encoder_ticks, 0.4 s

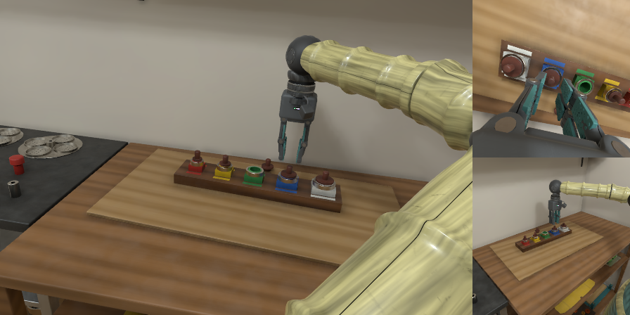R joints 129 45 58 86 -64 -90 35, 805 -336 130, 0 0 -100, 4 100 0, 30. Torso joints 413. Base. Camera 14 -314 461, 90 13 -42, 18 -98 7
3511,2563,2709,3025,1320,1024,2450,30,413,0,0,2048

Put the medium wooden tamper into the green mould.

3457,2469,2723,2888,1338,1027,2410,30,413,0,0,2048
